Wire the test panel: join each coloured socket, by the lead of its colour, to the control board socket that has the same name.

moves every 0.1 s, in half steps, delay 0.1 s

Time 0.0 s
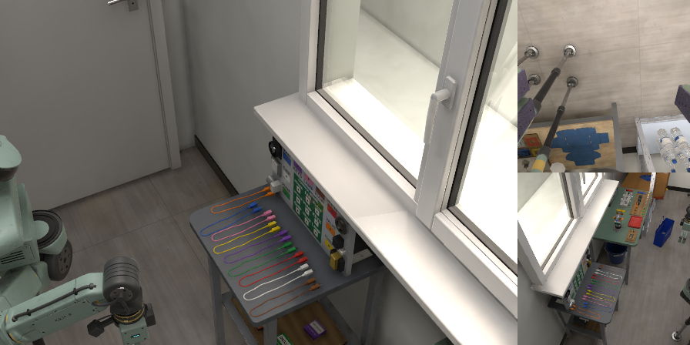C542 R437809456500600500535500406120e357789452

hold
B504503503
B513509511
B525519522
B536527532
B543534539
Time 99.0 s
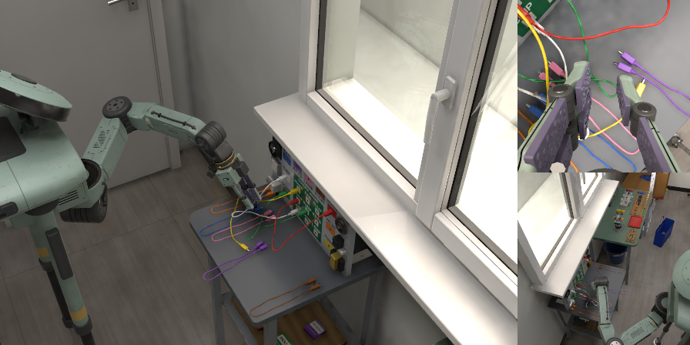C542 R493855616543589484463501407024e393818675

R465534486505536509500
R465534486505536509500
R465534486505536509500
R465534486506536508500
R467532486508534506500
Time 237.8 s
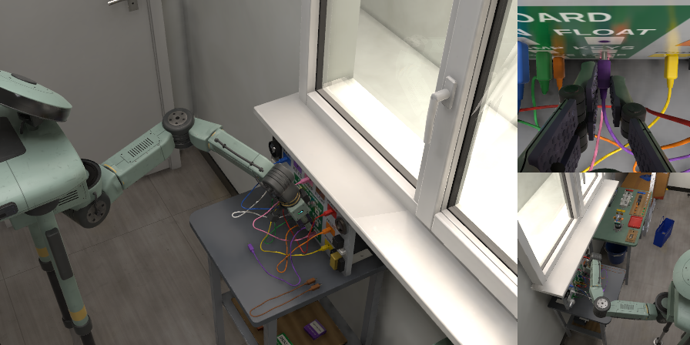C542 R536870607535592519547500412011e442811650

R500494500513500475500
R500494500514500473500e487488510
R500496500514500473500
R500496500512500476500
R504498501507502485500
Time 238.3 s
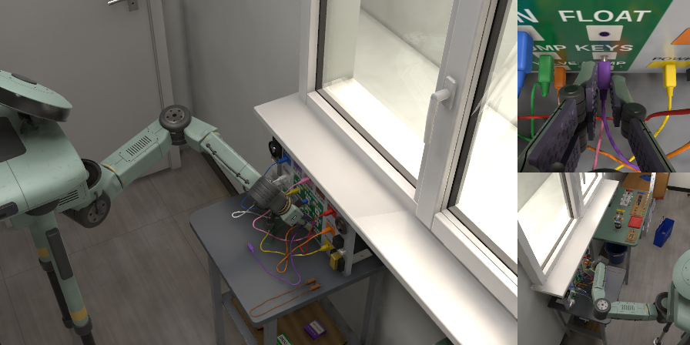C542 R535870607552580529547501412011e439810652

R507500504
R513502506
R516504508500500497500
R518504510
R521506509
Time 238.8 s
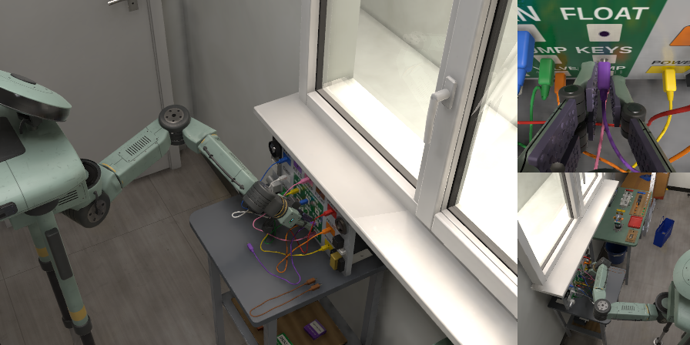C542 R536870607557576531547501412011e438810652

hold
R515504507
hold
hold
R511504506e497494500
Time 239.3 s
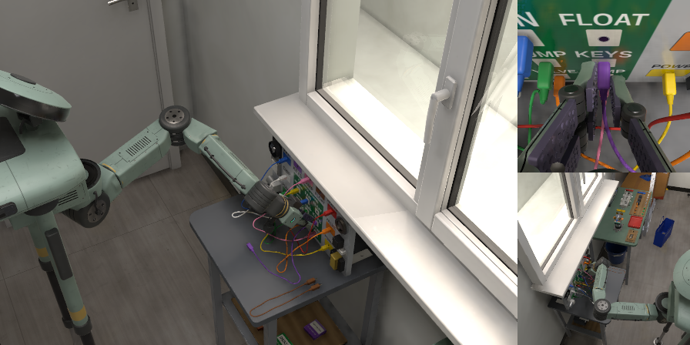C542 R537870608557576531547500412011e439811652

R506502502e496492502
R502502501e500500500
R498502499e497502503
hold
hold
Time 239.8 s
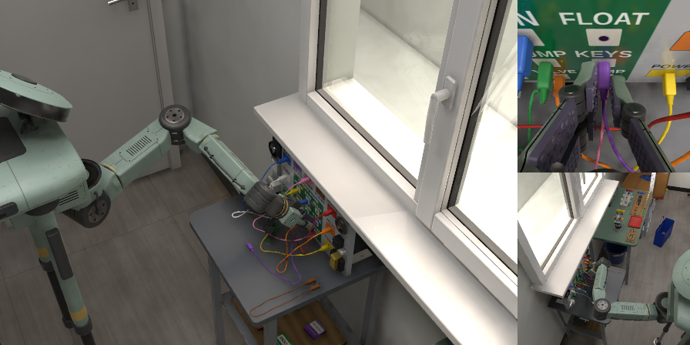C542 R537870608557576531547500412011e439810652

hold
hold
hold
R498500499500500500513
hold
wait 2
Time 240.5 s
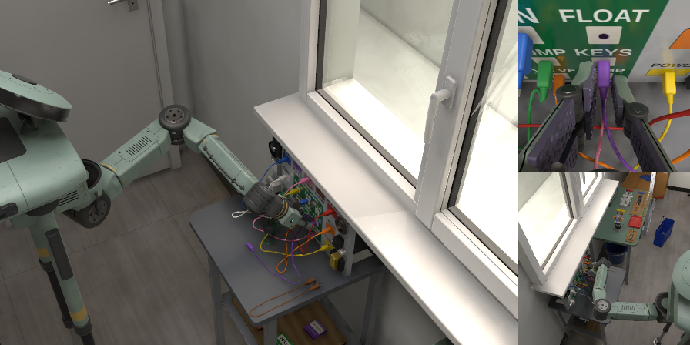C542 R536870607558576531547500412018e438810652

hold
hold
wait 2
R485480493499488502504
R467460486496476505500
R455444479496468507500
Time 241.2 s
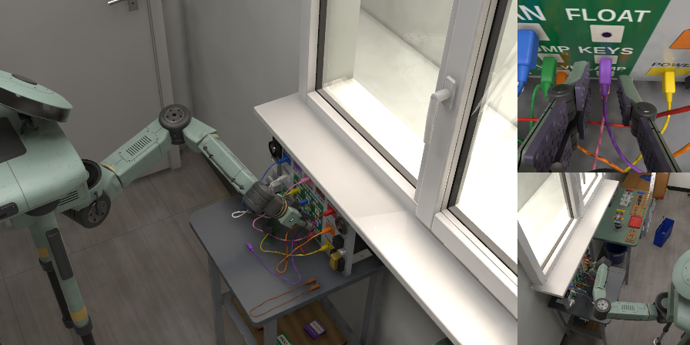C542 R534868607556576533552500414026e439809652

R451440475495464509500e517458470
R451448475494462508500
R449454476492462509500
R449468476492462509500
R449478476491460508500
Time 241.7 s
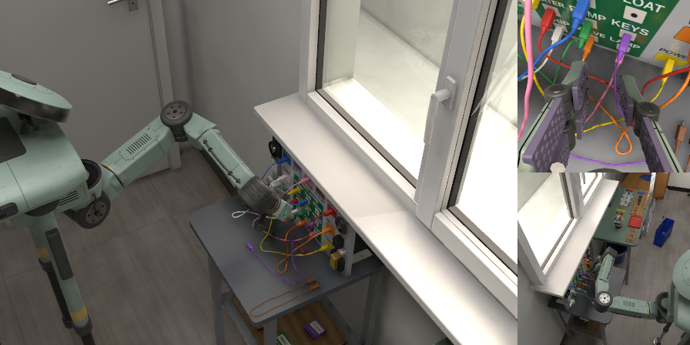C542 R522855601538582543576500435028e442801646

R451490478492460506500e515490479
R451496478492462506500e514492480
R451502478489462507500e507478482
R453506479488462505500e503476484
R454508480489462504500e502488491
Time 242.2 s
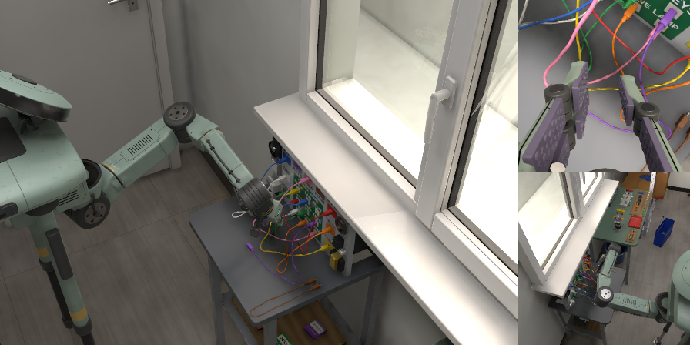C542 R509853595518587545593500463028e446799641

R456512482489462504500e504502495
R459518487489462504500e498488496
R464526491490462502500e496486499
R470538499490462502500e496504507
R476548504489462501500
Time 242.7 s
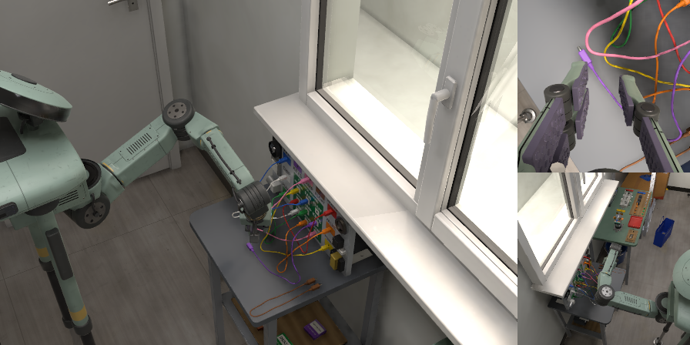C542 R498857591502591541600500497028e445795639

R481554510490464500500
R485550511493470499500
R492534506496482499500
R497514503497492500500
hold
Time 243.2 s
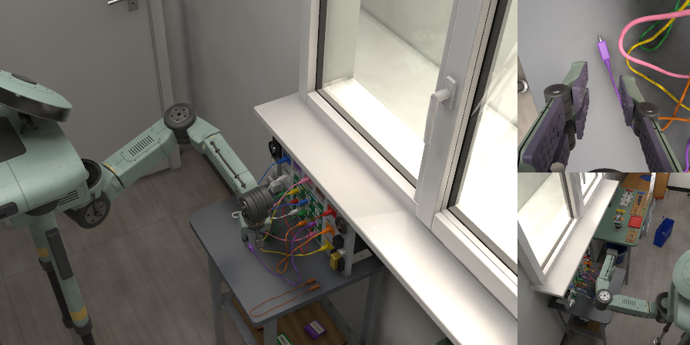C542 R495869593493594534598500522028e445802643

hold
R500528510500498500500
R498558522500494500500e497526513
R497572529500492500500e494530516
R497568526500492500500e494532516
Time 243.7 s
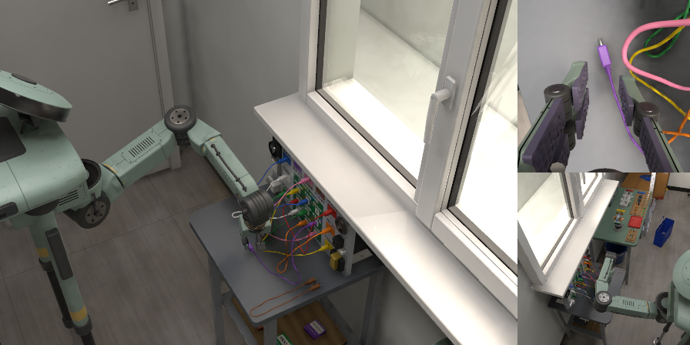C542 R494876595491594533597500525028e444805645

R496558520e494524513
R496544517e494518511
R498522509e496512507
hold
R500504500
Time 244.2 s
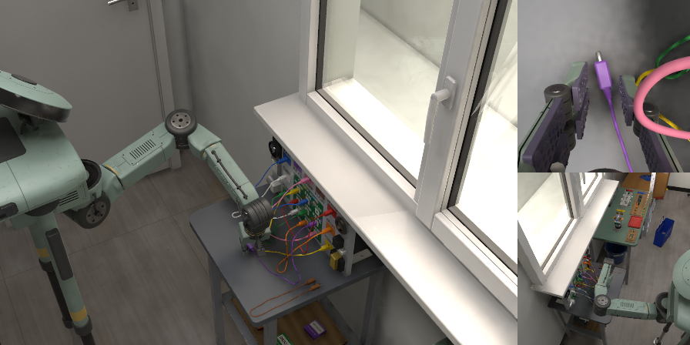C542 R494887600490594533596500528028e443811648

hold
R500504500500500500472
hold
hold
hold
hold
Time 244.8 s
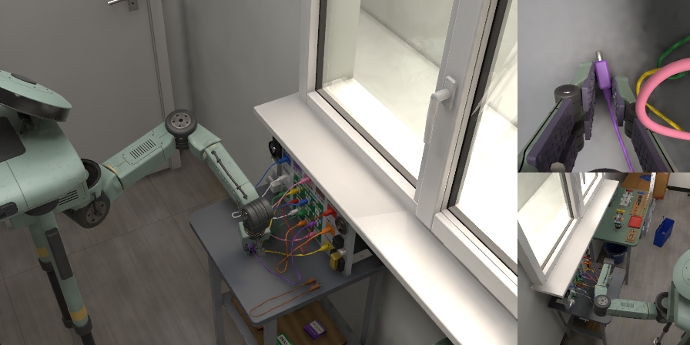C542 R493887600490594533596501528013e443811648

hold
hold
hold
hold
hold
R492476491501512498500
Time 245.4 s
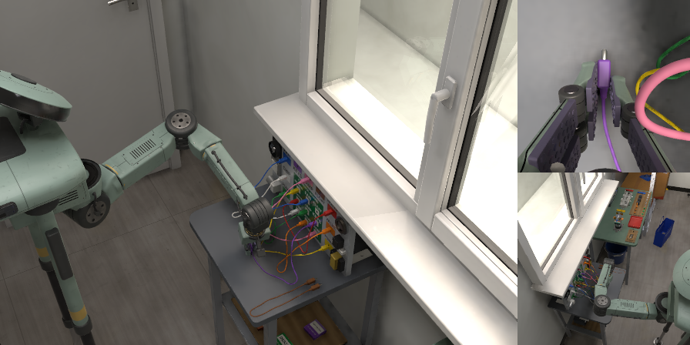C542 R493887600490594533596501528011e443811648

R484450482504524498500
R479428475506534499500
R481426479506536502500e491450492
R485430490506536502500e483450499
R489432501504536501500e476454504
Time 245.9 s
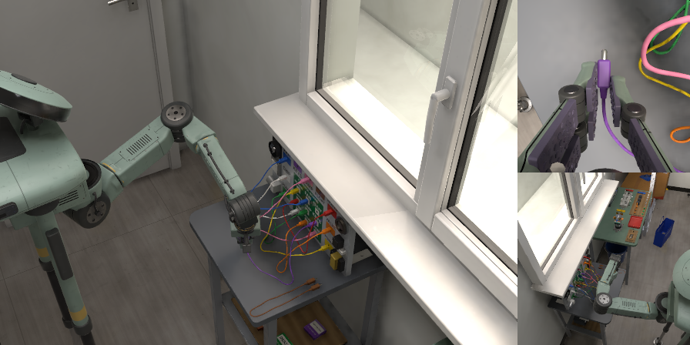C542 R490873595499593538600500503011e442803647

R494436513504536501500
R498438524506538499500
R500440528506538499500
R501440530507538498500
R504444529507536498500
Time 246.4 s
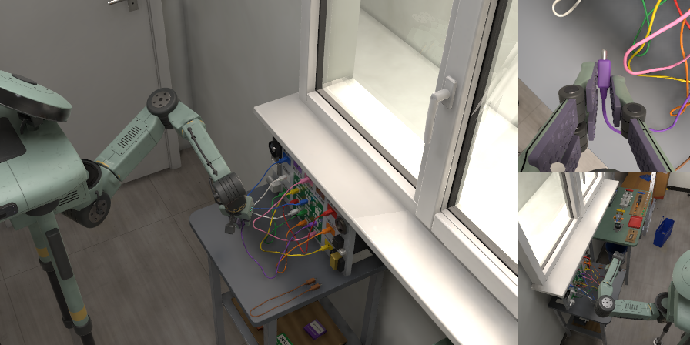C542 R488857600513591539595500470011e433794651

R506444531507538498500e452476523
R509448533506536499500e451482525
R516452537505536497500e451492527
R524458540505538497500e453502529
R530464543505538497500e457508527
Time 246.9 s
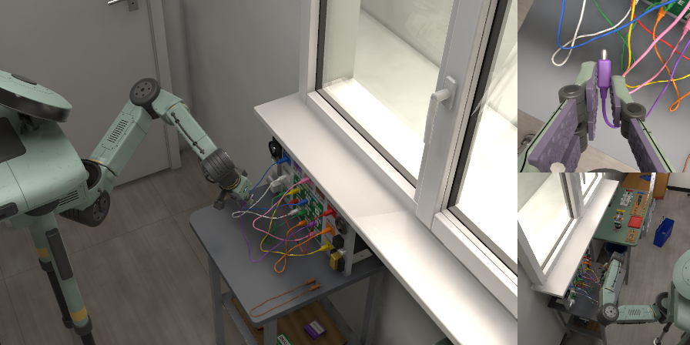C542 R491843608528589537580500441011e421789657

R541470547504538495500e461518528
R549476551503536497500e468522526
R558480556503536497500e472526524
R562484554504534495500e481528520
R564492551502528494500e495526512
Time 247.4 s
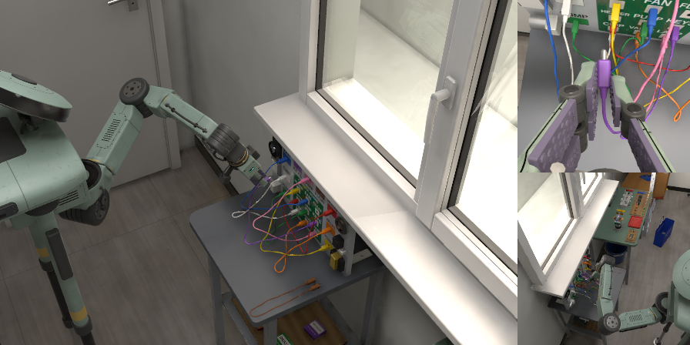C542 R503836621541587528557500418011e412793664

R565500544503518497500e509520505
R559508536501508498500e521516497
R552510528e524512493
R530506514
R512502505
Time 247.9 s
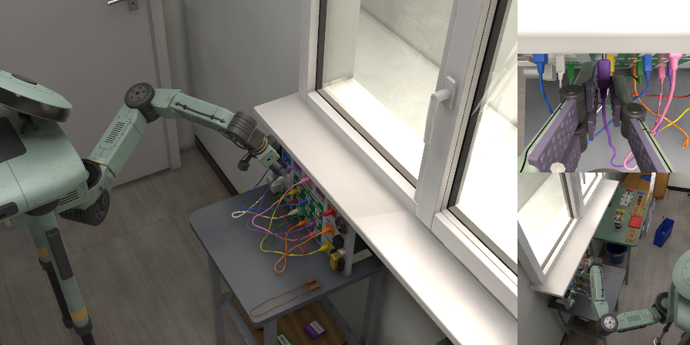C542 R518837631545586524547500412011e414799665

hold
hold
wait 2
R505498504
R509498508
R511500509
